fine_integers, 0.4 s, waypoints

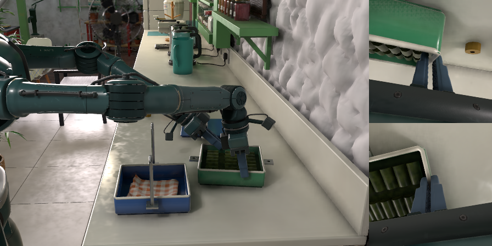R 653 -316 48, 18 -10 -98, -48 -87 0, 4. L 677 -128 51, 66 -36 -66, 49 87 0, 9. Base. Camera 127 -1140 534, 37 86 -34, 92 -40 0
65337,-31650,4830,29769,-7690,3016,374,67725,-12827,5115,5796,22286,-2602,861,0,0,0

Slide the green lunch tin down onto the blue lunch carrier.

65338,-31647,5830,29770,-7637,3013,0,67724,-12832,6209,5789,22291,-2597,28,-2,-6,1
